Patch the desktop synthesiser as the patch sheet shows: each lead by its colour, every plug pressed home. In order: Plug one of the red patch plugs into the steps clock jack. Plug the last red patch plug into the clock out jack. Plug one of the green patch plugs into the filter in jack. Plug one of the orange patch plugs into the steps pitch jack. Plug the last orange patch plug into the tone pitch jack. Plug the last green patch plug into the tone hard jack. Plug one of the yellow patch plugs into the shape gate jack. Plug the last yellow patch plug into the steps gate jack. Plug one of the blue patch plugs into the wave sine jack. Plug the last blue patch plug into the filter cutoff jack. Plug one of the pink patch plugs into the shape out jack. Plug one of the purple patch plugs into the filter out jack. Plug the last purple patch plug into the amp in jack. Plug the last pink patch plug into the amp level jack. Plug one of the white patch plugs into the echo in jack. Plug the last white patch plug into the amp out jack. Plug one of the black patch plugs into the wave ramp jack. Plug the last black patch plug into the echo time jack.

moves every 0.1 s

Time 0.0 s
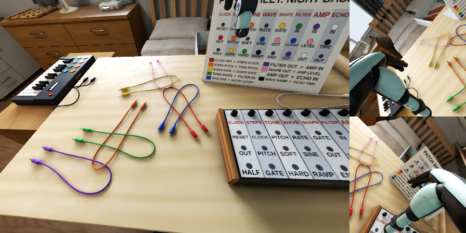C551 R519513300500600500515500599081t513490603i518589604m503589605e585484250 L427507300500600500486500401081t513510603i518411604m503410605e390494218 E510530

R501499499 L501498498
R501495498 L501495497
R501488496501500500500e499490496 L500488496501500500500e499490499
R500480495e498479492 L500481495e498479497
R500474494501500500500e497473490 L500474494501500500500e499471497
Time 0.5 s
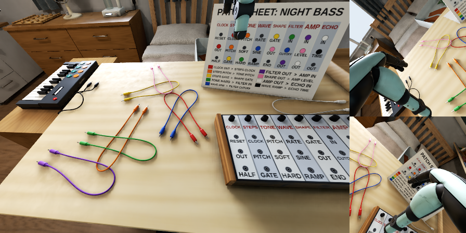C549 R520513303500600501515499599081t513490603i518589604m503589605e584485251 L427508302500600501485501401081t513510603i518411604m503410605e390497220 E510530

R500472496e496474491 L500471496e501470499
R501474499e496476493 L501474499e501471500
R502479501e497478495 L502480501e499474500
R502482501e498479495 L501481501e499475499
R501481500e498479495 L501481499e499475499
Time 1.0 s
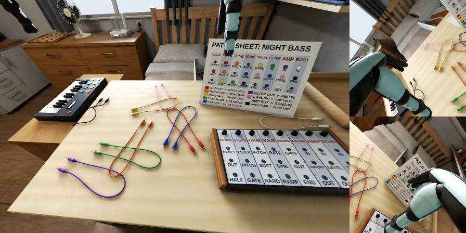C545 R521517312500600501515499599081t513490603i518589604m503589605e584488255 L429512312500600501485501401081t513510603i518411604m503410605e392498229 E510530

R501480499e497479495 L501479498e500474499
R501480499e497479496 L501479499e500475500
R501481499e497480496 L501481500e501475501
R501482501e497480497 L501482501e501475500
R502486502e498482498 L501485502500500500500e500476501
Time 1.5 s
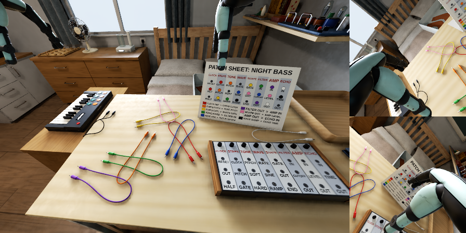C541 R523523322500600501515499599081t513490603i518589604m503589605e584491261 L430517322500600501485500401081t513510603i518411604m503410605e393499237 E510530

R502492502499500500500e499487499 L501491502e499483502
R502498501 L502498500500500500500e499493503
R501500500
L501498500500500500500
hold
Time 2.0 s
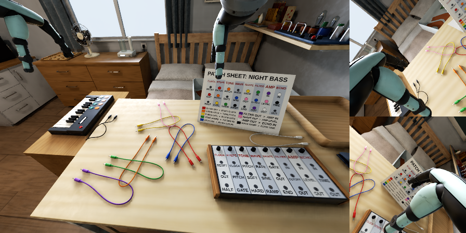C540 R523526325501600499515500599081t513490603i518589604m503589605e584492263 L431521325500600500485500401081t513510603i518411604m503410605e393498239 E510530

hold
E494504
E473517
E444535
E420550
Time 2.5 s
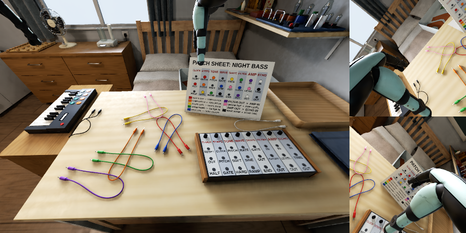C545 R509524327501600500501500600081t513490603i518589604m503589605e578490275 L418519314500600500499500400081t513510603i518411604m503410605e393496225 E502536

E415554
E434542
hold
hold
hold
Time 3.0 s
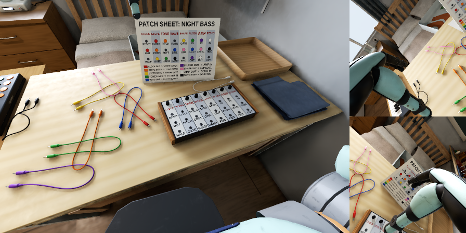C555 R482521328501600500474500597081t513490603i518589604m503589605e563486296 L398515291500600500526500403081t513510603i518411604m503410605e397493198 E486546

hold
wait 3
Rm500499500
Ri498500500m500487500
Ri497500500m500460488
Ri496500500m501453471
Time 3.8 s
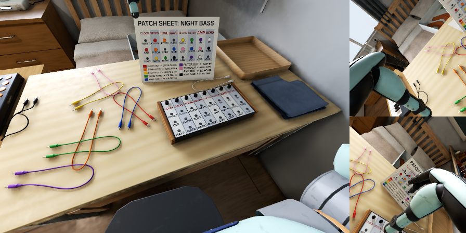C555 R482521328501600500474500597073t513490603i516589604m503562601e562486296 L397515291500600500526500403081t513510603i518411604m503410605e398493197 E486546

Ri497500500m502464460
Rm502484468
Ri499500500
hold
hold
Rt500505501i500495501
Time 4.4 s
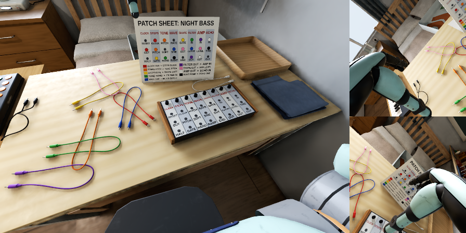C555 R482521328501600500474500597060t513490603i513589604m505537562e562486296 L397515291500600500526500403081t513510603i518411604m503410605e398493197 E486546

Rt500509500i500490499
Rt500512495i500489495
Rt500513488i500488488
Rt500511487i500489488
Rt500511491i500490492
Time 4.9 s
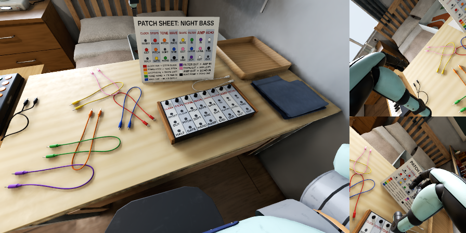C555 R482521328501600500474500597032t513508593i513569593m505537562e562486296 L397515291500600500526500403081t513510603i518411604m503410605e398493197 E486546

Rt501511496i501490497
Rt501510498i501490499
Rt501505499i501495500
Ri500495500
hold
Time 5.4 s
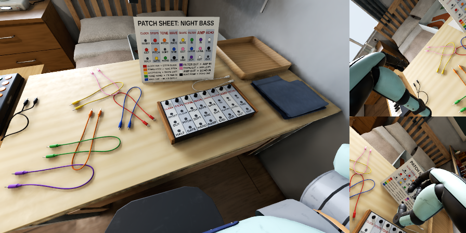C555 R482521328501600500474500597017t514518590i514558592m505537562e562486296 L397515291500600500526500403081t513510603i518411604m503410605e398493197 E486546

Rt500501500
Rt500503500i500499500
Rt500504500
Rt500502500i501497499
Ri500500499
Rt500501500i500501500
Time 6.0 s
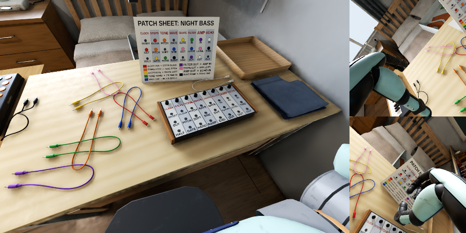C555 R482521328501600500474500597012t514522590i515556591m505537562e562486296 L397515291500600500526500403081t513510603i518411604m503410605e398493197 E486546

hold
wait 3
R503497498
hold
L502498498
hold
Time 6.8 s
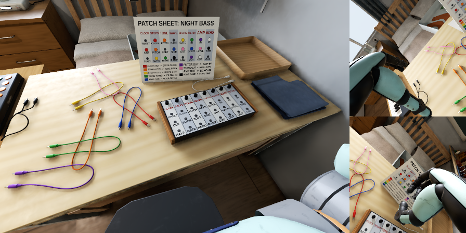C555 R483520328501600500474500597012t514522590i514557591m505537562e563486296 L397515290500600500526500403081t513510603i518411604m503410605e398493197 E486546

hold
hold
R500504503499502500500
R497520511496507497500
R493543522492514494500
R490567530490520490500e457530525
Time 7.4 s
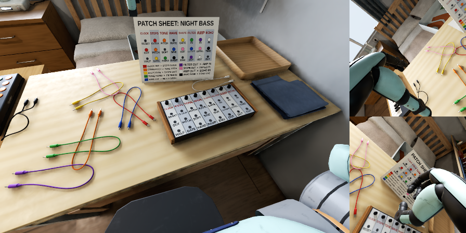C555 R481530333505600493486508599012t514522590i514557591m505537562e556489299 L397515290500600500526500403081t513510603i518411604m503410605e397493198 E486546

R490589531489525486500e446544529
R493605525491529483500e441556525
R498612513495529481500e440567519
R502611498499526480500e444574510
R504600486502522481500e451573499
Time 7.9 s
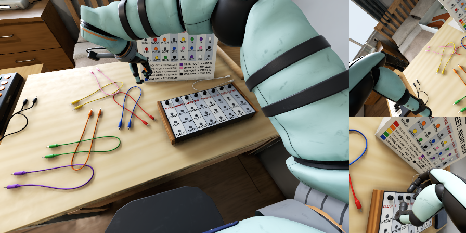C555 R478587342528591470541517590012t514522590i514557591m505537562e525521309 L398515290500600500526500403081t513510603i518411604m503410605e398493197 E486546

R504585479505518484500
R503565477506513488500
R502543480505508492500
R502521488
R502507495501501499500
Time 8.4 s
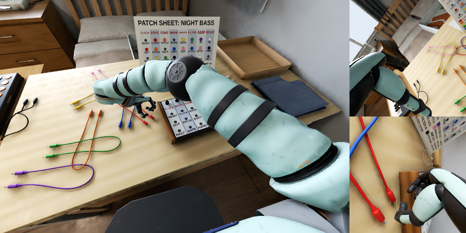C555 R480619333539587469561500579012t514522590i514557591m505537562e511545304 L398515290500600500526500403081t513510603i518411604m503410605e398493197 E486546

hold
hold
hold
R502500501500499501500
R503503502
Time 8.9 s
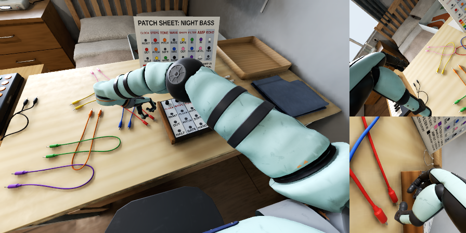C555 R480620333539587469561500579012t514522590i514557591m505537562e511546304 L398515290500600500526500403081t513510603i518411604m503410605e398493197 E486546

R504506502
R503508502500499500500
R502507501
R502506500
R502504499
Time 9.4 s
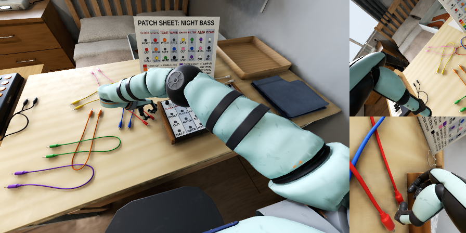C555 R481624334540587469560500580012t514522590i514557591m505537562e510549304 L398515290500600500526500403081t513510603i518411604m503410605e398493197 E486546

R502502499
R502500500
R502499500
R503499501
R503500501
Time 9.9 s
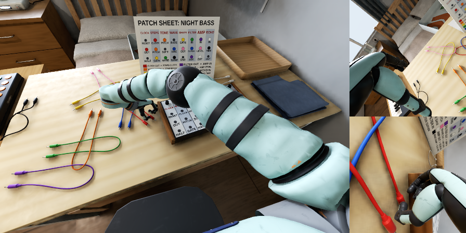C555 R481625335540587470560500580012t514522590i514557591m505537562e511550304 L398515290500600500526500403081t513510603i518411604m503410605e398493197 E486546

R502501500
R502501500
R502501500
R502501499
hold
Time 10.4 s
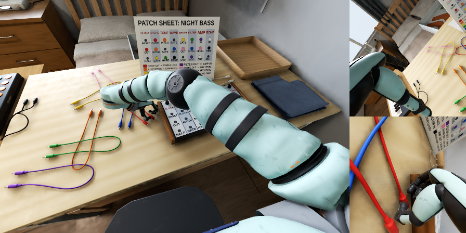C555 R481627335540587470560500580012t514522590i514557591m505537562e511551304 L398515290500600500526500403081t513510603i518411604m503410605e398493197 E486546

hold
hold
R501499498i500499500
R500501497
R500502496501501501500
R500502497
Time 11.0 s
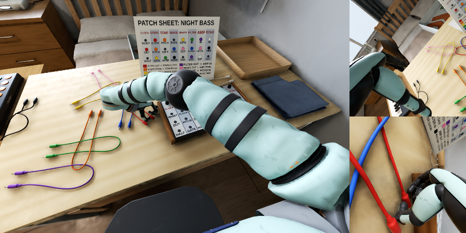C555 R481627334539587470561500579011t514523590i514556591m505537562e510552304 L398515290500600500526500403081t513510603i518411604m503410605e398493197 E486546

R501498499499500500500i500500501
Ri500500501
R501499499500500500500
R502499499
hold
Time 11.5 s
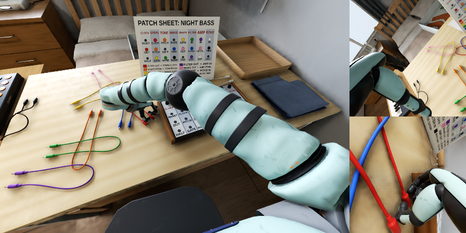C555 R481627334539587470561500579012t514522590i514557592m505537562e510552303 L398515290500600500526500403081t513510603i518411604m503410605e398493197 E486546

hold
hold
R500499498i500501500
hold
R500499498
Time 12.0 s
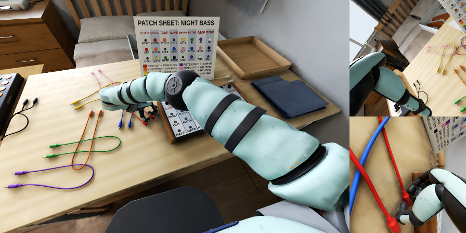C555 R480627334539587470561500579012t514522590i514557592m505537562e510552303 L398515290500600500526500403081t513510603i518411604m503410605e398493197 E486546

Re500507500
hold
Ri500499500
hold
hold
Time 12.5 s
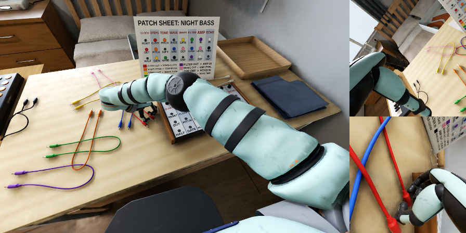C555 R480627334539587470561500579012t514522590i514557591m505537562e510553303 L398515290500600500526500403081t513510603i518411604m503410605e398493197 E486546

R502499500t501505500i501495500
R503499500500500499500
hold
R501500498t500502500i500495500
hold
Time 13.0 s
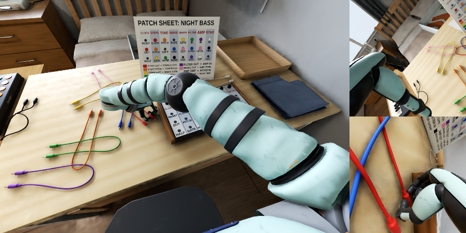C555 R480627334540586470561500579005t515527590i515552591m505537562e510554303 L398515290500600500526500403081t513510603i518411604m503410605e398493197 E486546

Rt500501500i500496500
Rt500502500i500496500
Rt500498500i500500501
Rt501505497i501494497m500500499
Rt502512493i503488492m500500497
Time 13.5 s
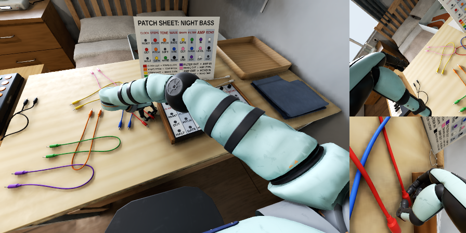C555 R480627334540586470561499579003t515527590i515549591m505536562e510554303 L398515290500600500526500403081t513510603i518411604m503410605e398493197 E486546

R501498499t503517490i504484489
Rt502516491m500500497
Rt502518490i504483490m500500497
hold
Rt501516491i503486491m500500498
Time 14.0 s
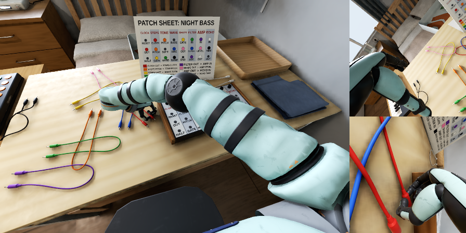C555 R480627334540586470561500579001t516528590i515548591m506537557e510553303 L398515290500600500526500403081t513510603i518411604m503410605e398493197 E486546

R502499499t500507496i501494496m500500501
R501500499500499501500t500500499i500500499
R501499498t500499499i500501499
R502497498t500498500i500502500
R502491499t500497501i500502500
